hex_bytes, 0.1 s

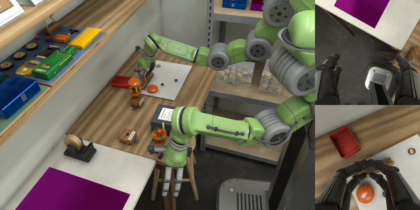R -139 905 1273, -30 90 31, 73 0 69, 0, tips 18 -7 147, 18 8 147, -18 11 148, -18 -10 148. L -22 828 578, -26 97 -2, -8 0 100, 126, tips 18 74 147, 18 -74 147, -18 -74 147, -18 74 147. Base. Camera 979, -4 66 75, 100 7 0

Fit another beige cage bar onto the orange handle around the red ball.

8097FD7EB800800800FFF8008037E88007E87E28007C67E88008407E8800800800800800800000800800800800800800800800800800800800800800800
